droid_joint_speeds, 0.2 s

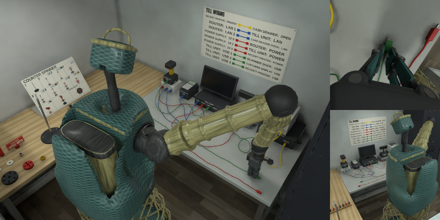R joints 150 47 -24 123 -80 -24 126, 462 -567 19, 0 -4 -100, -100 10 0, 15. Torso joints 679. Base. Camera -584 -715 1314, 62 44 -65, 56 -83 -3

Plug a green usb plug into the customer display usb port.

[0.21, -0.04, -0.08, 0.08, 0.09, -0.08, -0.12, 0.93, -0.003, 0.000, 0.000, 0.00]
